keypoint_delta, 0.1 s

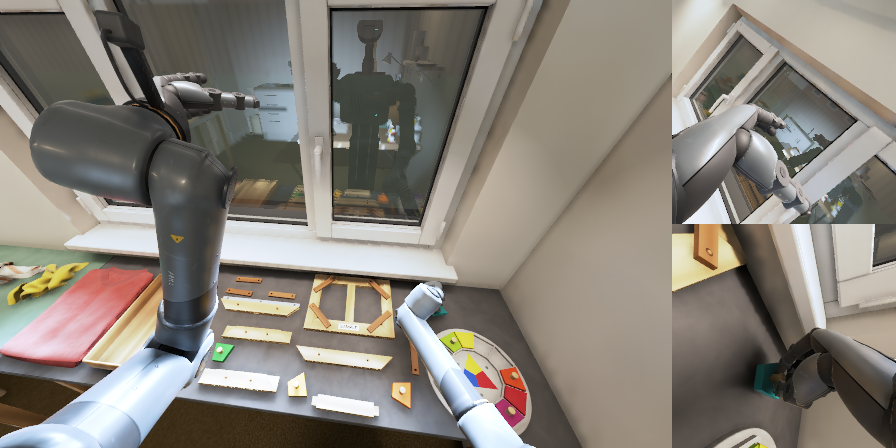R 352 711 427, 56 83 -10, 19 -1 98, 5, tips 17 35 123, 25 60 124, 6 54 124, -13 40 59. L -180 65 409, 52 8 85, 84 10 -53, 96, tips 17 13 122, 29 -106 123, 6 -107 125, -18 -107 121. Base. Camera 770, 0 63 78, 100 0 0

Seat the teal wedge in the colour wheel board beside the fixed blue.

R498470487506499519500499508t501510497i499492497m500497498r500500499 L500500499 B500500500
